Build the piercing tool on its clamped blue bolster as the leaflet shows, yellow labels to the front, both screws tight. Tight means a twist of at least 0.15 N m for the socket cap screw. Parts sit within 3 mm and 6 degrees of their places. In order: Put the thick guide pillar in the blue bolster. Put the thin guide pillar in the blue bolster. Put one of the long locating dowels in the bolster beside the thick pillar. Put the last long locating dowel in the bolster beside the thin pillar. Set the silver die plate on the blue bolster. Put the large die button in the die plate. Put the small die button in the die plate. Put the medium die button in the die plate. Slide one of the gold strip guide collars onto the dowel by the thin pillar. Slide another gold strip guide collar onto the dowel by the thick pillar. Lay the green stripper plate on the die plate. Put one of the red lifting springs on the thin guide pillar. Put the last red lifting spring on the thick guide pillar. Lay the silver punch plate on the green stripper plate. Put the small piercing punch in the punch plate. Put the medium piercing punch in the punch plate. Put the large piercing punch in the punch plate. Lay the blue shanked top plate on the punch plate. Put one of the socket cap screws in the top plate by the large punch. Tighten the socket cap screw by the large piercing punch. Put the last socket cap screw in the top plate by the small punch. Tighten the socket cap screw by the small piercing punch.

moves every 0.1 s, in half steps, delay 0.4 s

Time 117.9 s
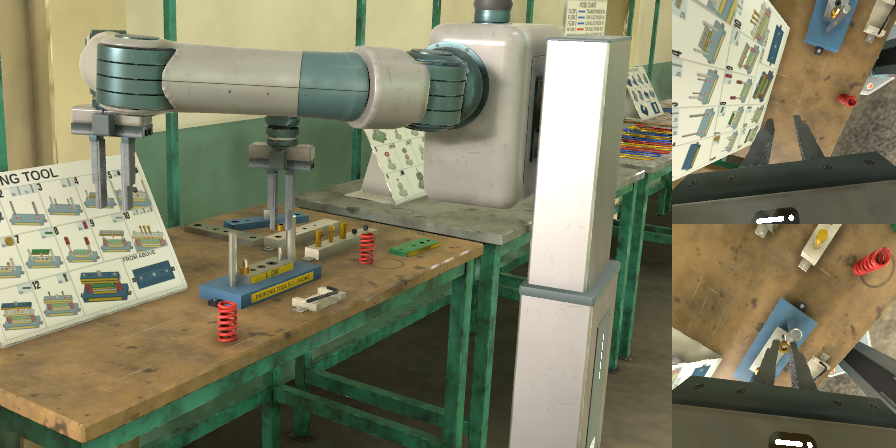C514 R473620696500600500598500482020e520558767 L404594626500600500598500482037e434529546

R502532499
R502530499e504512500
R503532501
R503536501
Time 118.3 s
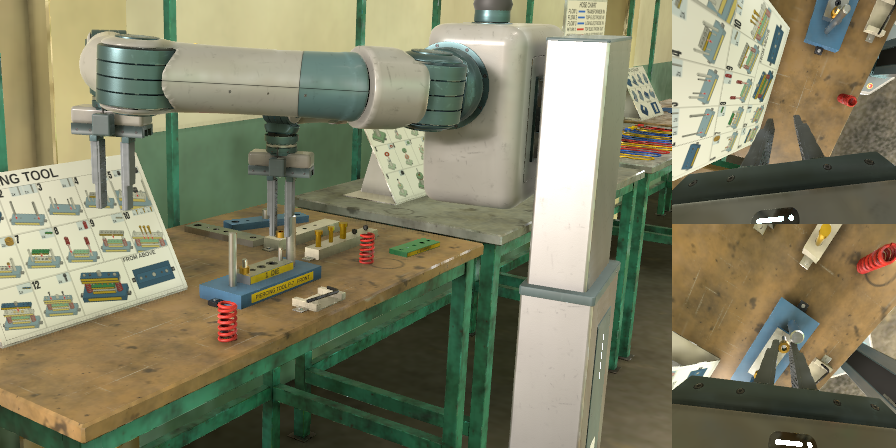C514 R473625696500600500598500482020e520561767 L404594626500600500598500482037e434529546

R503536501
R503530501
R503522501
hold
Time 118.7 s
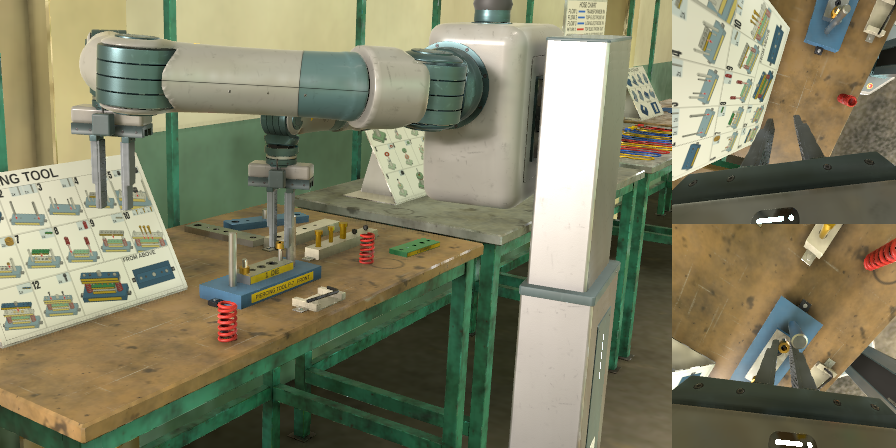C514 R473630696500600500598500482020e520563766 L404594626500600500598500482037e434529546

hold
hold
hold
R503498501498500501540
